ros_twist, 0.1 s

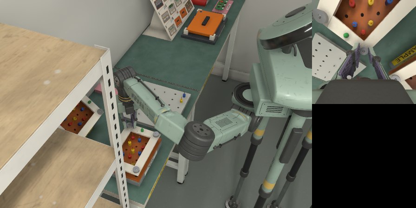R 688 3 81, 0 0 -100, 93 38 0, 23. Base. Camera 501 899 1094, 6 -71 -71, -100 -8 0

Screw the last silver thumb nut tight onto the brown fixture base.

twist: {linear: {x: 0.000, y: 0.000, z: 0.000}, angular: {x: 0.00, y: 0.00, z: -1.91}}
gripper: {position: 0.015}
cmd_vel: {linear: {x: 0.000, y: 0.000}, angular: {z: 0.00}}
